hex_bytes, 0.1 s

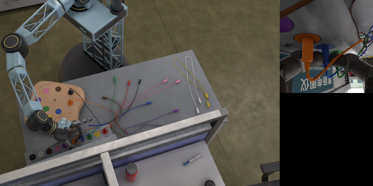R -210 1693 628, 72 69 -6, 16 -8 98, 7, tips 0 -17 158, 30 106 171, 0 13 159, -30 109 169. Base. Camera 1811, 5 88 48, 100 -6 0

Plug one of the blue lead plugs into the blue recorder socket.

800800800800800800E3C8007F47FE80081F7E58008158018007F4804800800800
